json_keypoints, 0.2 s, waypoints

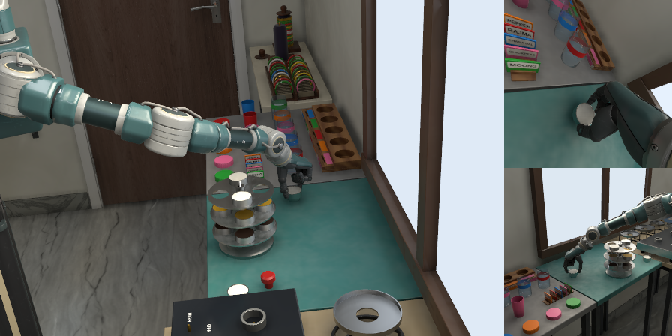R 713 -108 832, 0 -1 -100, 87 49 0, 28, tips 15 16 124, 15 75 125, 7 44 72, -10 40 64, -21 39 58. Base. Camera 125 -1631 1745, 26 85 -46, 94 -34 -9
{"arm": {"points": [712.3, -106.9, 952.2, 692.0, -119.7, 832.2, 733.8, -95.9, 832.2], "thumb": [15.1, 16.3, 124.0], "index": [15.2, 75.0, 124.9], "middle": [6.7, 43.9, 71.7], "ring": [-9.7, 40.4, 63.7], "little": [-20.9, 39.3, 57.9]}, "base": [0.0, 0.0, 0.000]}

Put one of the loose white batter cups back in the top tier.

{"arm": {"points": [713.1, -107.2, 972.2, 698.3, -116.2, 852.2, 727.5, -99.5, 852.1], "thumb": [16.1, 28.1, 122.9], "index": [16.2, 65.4, 123.3], "middle": [6.6, 43.9, 68.8], "ring": [-9.6, 40.3, 59.1], "little": [-20.3, 39.3, 54.2]}, "base": [0.2, -0.1, -0.001]}
